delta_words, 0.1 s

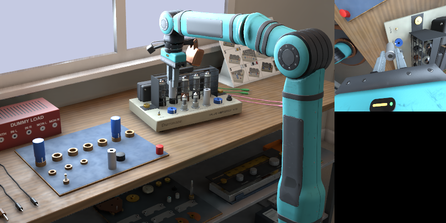R 25 570 1592, -1 100 -1, -48 0 88, 26. Camera 762, 0 40 92, 100 -1 0

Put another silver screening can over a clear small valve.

R right 50 up 10 away 48 tipaway 0 close 26
